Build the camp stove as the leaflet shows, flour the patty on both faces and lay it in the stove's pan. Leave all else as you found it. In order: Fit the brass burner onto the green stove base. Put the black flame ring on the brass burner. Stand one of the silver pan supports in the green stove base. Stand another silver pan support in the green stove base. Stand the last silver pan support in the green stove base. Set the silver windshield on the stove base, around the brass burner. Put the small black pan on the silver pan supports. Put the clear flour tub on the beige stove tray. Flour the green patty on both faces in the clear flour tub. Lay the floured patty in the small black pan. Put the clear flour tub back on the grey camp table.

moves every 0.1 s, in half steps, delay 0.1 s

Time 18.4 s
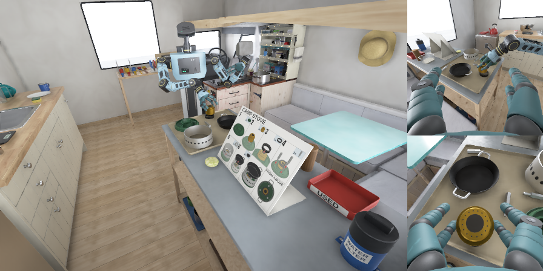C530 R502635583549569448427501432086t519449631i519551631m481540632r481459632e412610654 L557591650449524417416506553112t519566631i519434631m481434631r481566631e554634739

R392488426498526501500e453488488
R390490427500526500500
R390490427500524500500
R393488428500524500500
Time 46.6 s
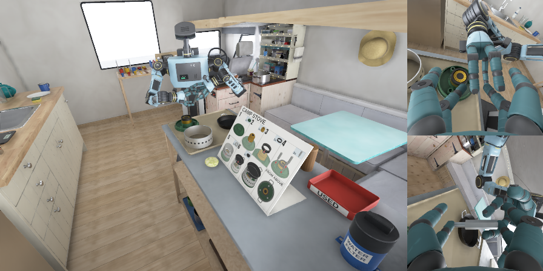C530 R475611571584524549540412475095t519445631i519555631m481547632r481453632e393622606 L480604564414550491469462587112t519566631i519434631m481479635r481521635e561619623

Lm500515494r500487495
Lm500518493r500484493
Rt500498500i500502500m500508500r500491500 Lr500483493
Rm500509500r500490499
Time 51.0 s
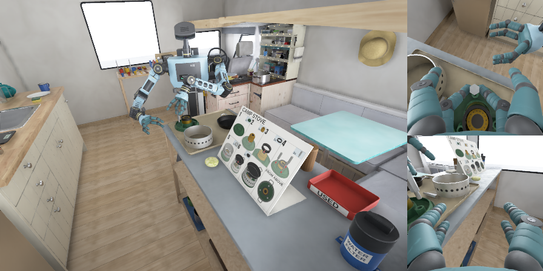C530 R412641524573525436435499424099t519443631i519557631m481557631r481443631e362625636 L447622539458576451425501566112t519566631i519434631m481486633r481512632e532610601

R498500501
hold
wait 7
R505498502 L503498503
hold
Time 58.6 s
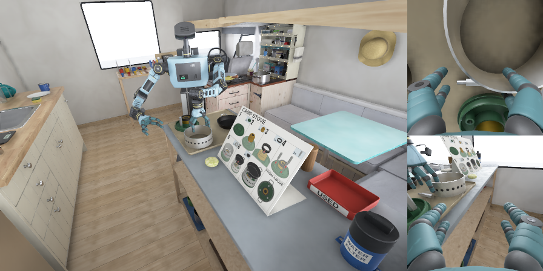C530 R411641523571526434432501427099t519443631i519557631m481557631r481443631e361625636 L484647528503600494411500455095t519555631i519444631m481444631r481555631e522603597

L502512504
L502512504
L502514504498498501500
L502514504
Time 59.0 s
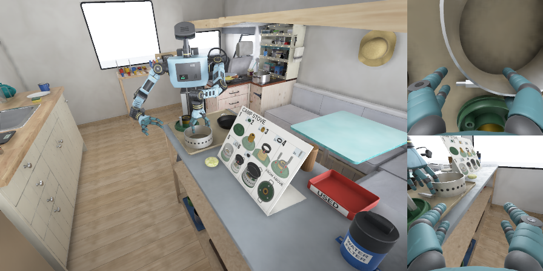C530 R411642523571526434432501427099t519443631i519557631m481557631r481443631e361625636 L484649529503600494411500455095t519555631i519444631m481444631r481555631e522604597

L503514503
L502514504
L502512504
L502512504
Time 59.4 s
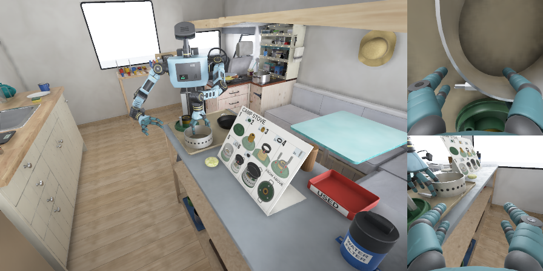C530 R411641524571526434432501427099t519443631i519557631m481557631r481443631e361625636 L484652529503600494411500454095t519555631i519444631m481444631r481555631e522605598

L501512502
L503512501
hold
hold
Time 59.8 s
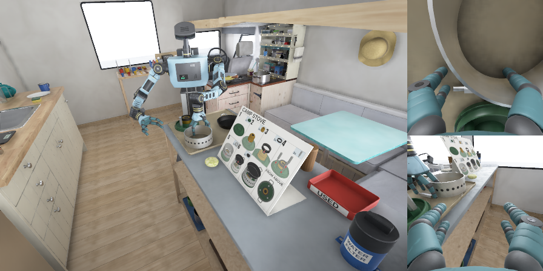C530 R411641524571526434432501427099t519443631i519557631m481557631r481443631e361625636 L484654529503600494411500454095t519555631i519444631m481444631r481555631e521606598

L502500504
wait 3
L502502504500500500500
L502506504
L502508504
L502498504m500501500
hold
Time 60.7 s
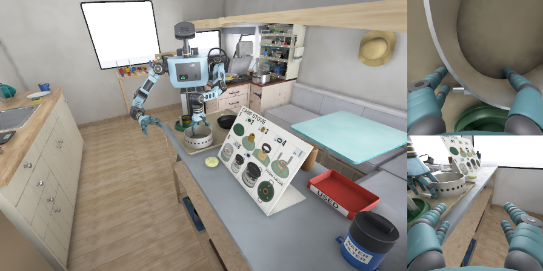C530 R411641524571526434432501427099t519443631i519557631m481557631r481443631e361625636 L484655529503600494411500455095t519555631i519444631m481444631r481556631e521606598

L503498501
hold
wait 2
L501498502500500500500m500509500r500490500
Lm500515501r500485501
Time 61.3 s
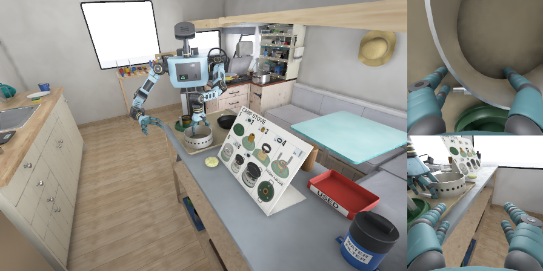C530 R411641524571526434432501427099t519443631i519557631m481557631r481443631e361625636 L484655529503600494411500455095t519555631i519444631m481445631r481556631e521606598

Lm500517502r500485501
L502500504m500519501r500483501
Lm500519500r500481500
hold
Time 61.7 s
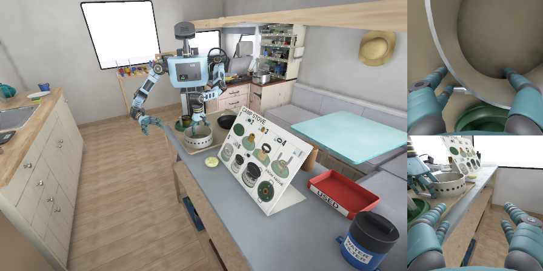C530 R411641524571526434432501427099t519443631i519557631m481557631r481443631e361625636 L484654529503600494411500455095t519555631i519444631m481453632r481547631e521606598

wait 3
R509490509503498501500t500491500i500509500m500509500r500491500 L503476501
R515480519 L503448501
R525466531505494502500t500493500 L503410503
R531456539507492501500 L501388506499500503500
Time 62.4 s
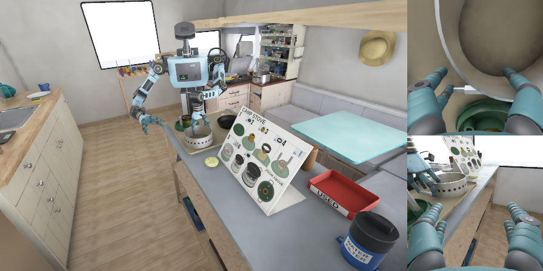C530 R412640525571527435433501426112t519435631i519564631m481565631r481435631e360624636 L484650528503600494411500455095t519555631i519444631m481453632r481547631e521605598

R538446546509490500500 L492388517497506512500
R543442551510490502500 L483404525494510525500
R546438554512490501500 L478430534492516536500
R547438556512488501500 L478450538490518542500e541536519
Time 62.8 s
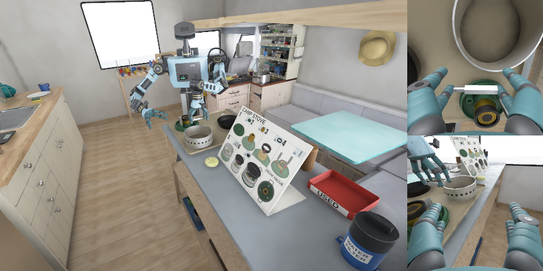C530 R418631532574531441436505423112t519434631i519566631m481567631r481434631e355619638 L482632531494599491410491458095t519555631i519444631m481453632r481547631e524602597

R547438556512488501500 L476464539489518544500e539542524
R547438556512488501500 L474470540490518546500e535546528
R547438556512488501500 L472472539490518546500
R547438556512488501500 L472472539490518546500
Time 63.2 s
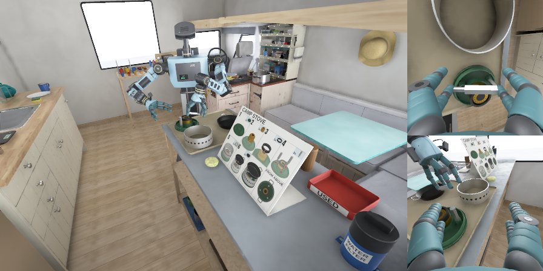C530 R426621541577536447441510420112t519434631i519566631m481566631r481434631e350613638 L477626537469594487411466469095t519555631i519444631m481453632r481547631e531609600

R547436556512488501500 L470472540490518546500
R545436556512488501500 L472472541490518546500
R547438556510488502500 L472474541490518546500
R547438556510488502500 L472474539490518546500
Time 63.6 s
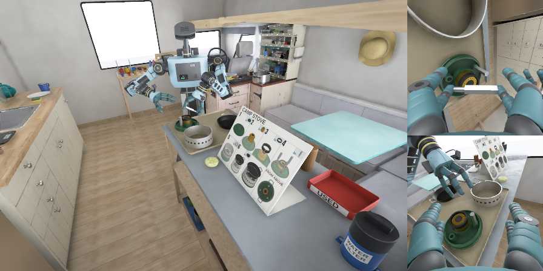C530 R434611551580540455446515417112t519434631i519566631m481566631r481434631e347608637 L471621543444582487421442480095t519555631i519444631m481453632r481547631e534617606

R547438556512488501500 L471472537490520546500
R548440553512488501500 L471472537490520546500
R552454542509490500500 L471474537489518544500
R555470530507492501500 L473476536488516542500
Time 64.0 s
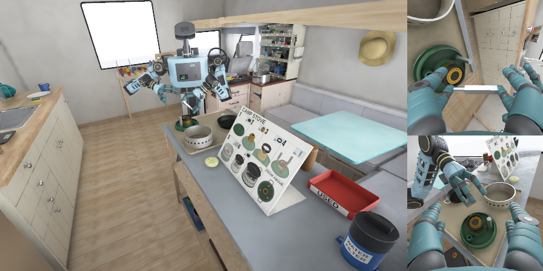C530 R442601559582543463451519415112t519434631i519566631m481566631r481434631e347605632 L466616550423563490437423492095t519555631i519444631m481453632r481547631e533624612

R554490513 L477480532490514537500
R550506499 L483484525493512529500
R546516490 L490490516
R543520487
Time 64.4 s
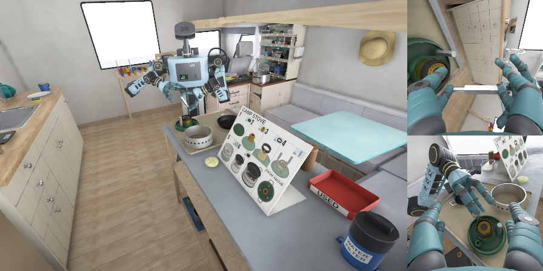C530 R451600561583544466454521414112t519434631i519566631m481566631r481434631e351607626 L462613555412546493454411500095t519555631i519444631m481453632r481547631e531629618

R538518487
R533514490
R522510495
hold
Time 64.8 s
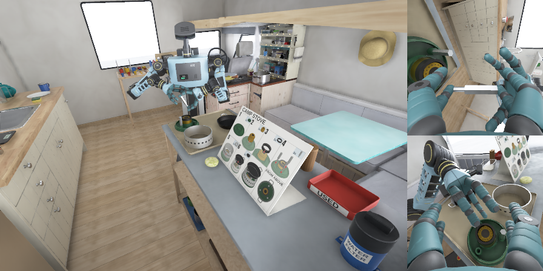C530 R457603559583544466454522414112t519434631i519566631m481566631r481434631e356610621 L461612555411544494455411501095t519555631i519444631m481453632r481547631e531630619

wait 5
R499498503
hold
hold
hold
Rm500500499r500502500
Rm500496500r500506501
Rm500481505r500519505
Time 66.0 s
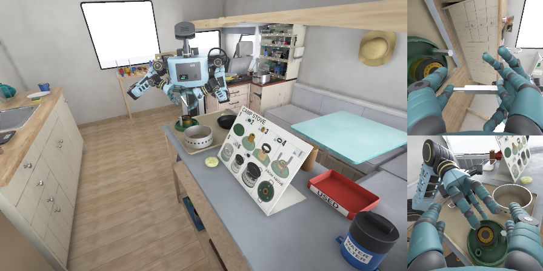C530 R457603558583544466454521414112t519434631i519566631m481566631r481435631e357611621 L461612555411545494455411501095t519555631i519444631m481453632r481547631e531630619

Rm500481505r500519505
Rm500480504r500520504
Rm500480502r500520502
Rm500480501r500520501
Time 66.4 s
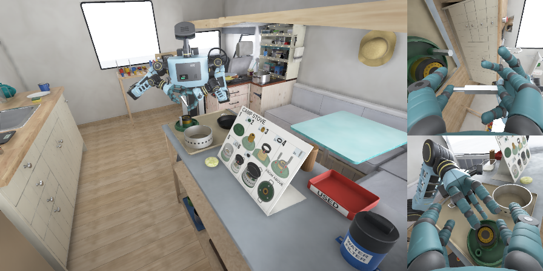C530 R457603559583544466454521414112t519434631i519566631m481547636r481454636e357611621 L461612555411545494455411501095t519555631i519444631m481453632r481547631e531630619

Rm500480500r500520500
Rm500481498r500519498
Rm500481497r500519497
Rm500481496r500519496
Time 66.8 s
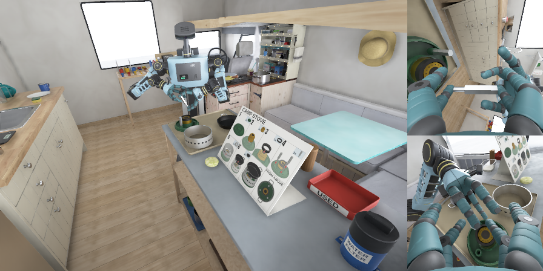C530 R457603559583544466454521414112t519434631i519566631m481525636r481476636e357611621 L461612555411545494455411501095t519555631i519444631m481453632r481547631e531630619

Rm500483495r500515495
Rm500487495r500512495
Rm500485494r500515494
Rm500482493r500518493 Lt500502500i500498500m500491500r500509500
Lm500490499r500510499
Rm500483493 Lm500488499r500511499
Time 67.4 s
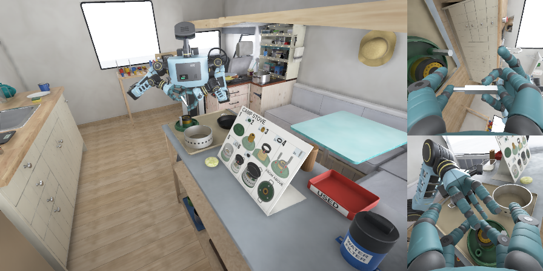C530 R457603558583544466454521414112t519434631i519566631m481513633r481486633e357611621 L461612555411545494455411501095t519555631i519444631m481452632r481548632e531630619

Lt500501500m500490499r500510499
Lm500496500r500504500
Lm500499500r500501500
Lm500502500r500498500
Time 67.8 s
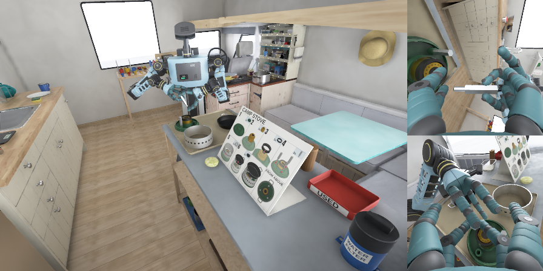C530 R457603559583544466454521414112t519434631i519566631m481513633r481486634e357611621 L461612555411545494455411501099t519557631i519442631m481442631r481558631e531630619

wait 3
L524488505t500498501i500503501m500503501r500496501
L548478505t500492501i500511502m500511502r500489502
L577474500500496496500t500497501i500503501m500504501r500495501
L596482494501492488500t500493500i500511501m500511501r500488501
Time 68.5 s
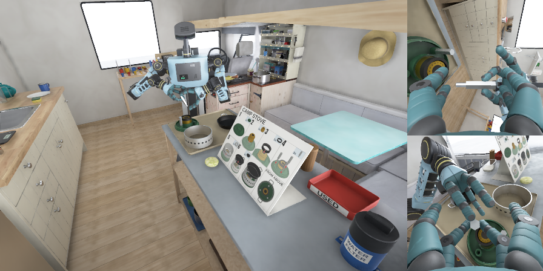C530 R457603558583544466454521414112t519434631i519566631m481513633r481486634e357611621 L466610555411545494455411501090t519553632i519447632m481447632r481552632e532630619

R502504504501502502500 L606502483501484478500t500503499i500496499m500496499r500505499
R500510509501502506500 L609522473501478469500
R499516513501504513500 L610536466502474462500i500494498
R497520517501506517500 L609540464502474460500
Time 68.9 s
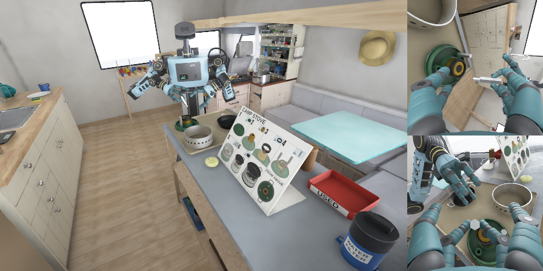C530 R457604559582546466452521414112t519434631i519566631m481513633r481486634e357610621 L483611551418556486444417496091t519554631i519447632m481447632r481553632e541627618

R496524520503508521500 L611542463501472458500
R495530524504510523500 L608544462501472458500i500499500
R496532526503510525500 L608544462503472457500
R496534526503510525500 L608544462503472459500
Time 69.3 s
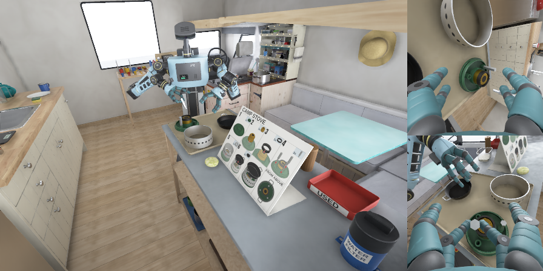C530 R456609562574556463446516417112t519434631i519566631m481513633r481486634e356609620 L502619544437573475428432485094t519555631i519445631m481445632r481555631e550624619

R494534525503510525500 L608544462503472459500
R494534527503510525500 L608544462501472458500
R494532527503510525500 L607544461501472458500
R495532524503510525500 L605544461501472458500
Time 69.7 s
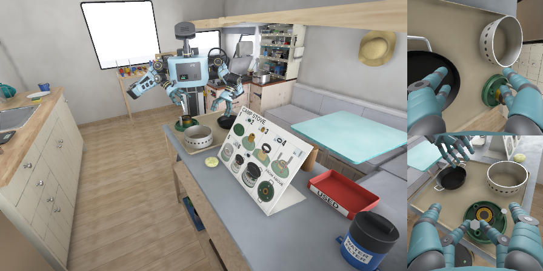C530 R455615566563566460440509421112t519434631i519566631m481513633r481486634e357609619 L520627537460586468418451471095t519555631i519444631m481445632r481555631e556619619

R497530523504508523500 L605544461503470457500
R498526521503506521500 L607544461501470458500
R497518517503506516500 L605546461501472458500
R497514512501504513500 L605546461501472458500
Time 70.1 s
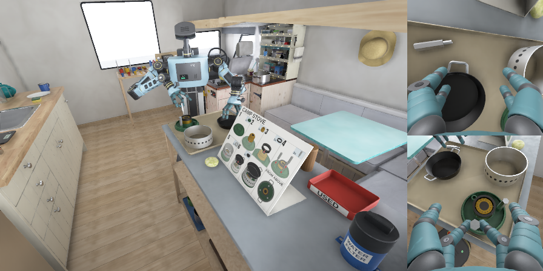C530 R455620569552574458435502424112t519434631i519566631m481513633r481486634e359609617 L539635530487593465415472457095t519555631i519444631m481445632r481555631e560616618

L604546462501472458500
L597542463502474460500
R499500503 L583536469501478464500e495478478
L564526476500484471500
